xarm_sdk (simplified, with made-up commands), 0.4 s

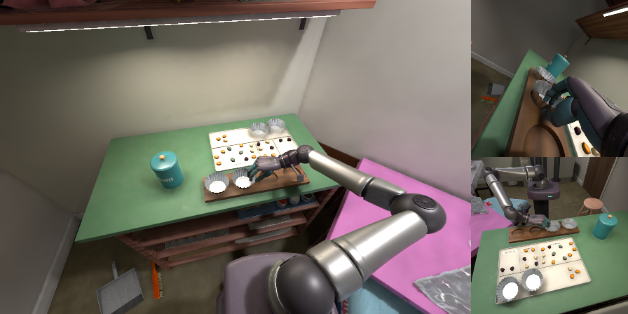R 473 44 45, 0 47 -88, 0 88 47, 15, tips 15 32 124, 24 62 125, 6 62 125, -10 41 64, -22 40 58. Base. Camera 21 148 691, 67 -3 -74, -5 -100 0
arm.set_servo_cartesian([472.8, 44.3, 45.2, 152.2, 0.0, -179.7])
arm.set_gripper_position(131)
arm.move_thumb(15.2, 32.2, 124.0)
arm.move_index(23.9, 61.8, 125.3)
arm.move_middle(6.5, 62.2, 125.5)
arm.move_ring(-9.8, 40.7, 64.3)
arm.move_little(-21.8, 39.7, 58.4)
base.move(0.0, 0.0, 0.0)

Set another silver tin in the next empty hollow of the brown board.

arm.set_servo_cartesian([472.6, 38.9, 60.6, 152.2, 0.0, -179.7])
arm.move_thumb(15.2, 32.3, 124.0)
arm.move_index(24.1, 61.8, 125.3)
arm.move_middle(6.5, 62.3, 125.4)
arm.move_ring(-9.9, 40.7, 66.3)
arm.move_little(-21.3, 38.8, 59.8)
base.move(0.1, 0.0, 0.0)
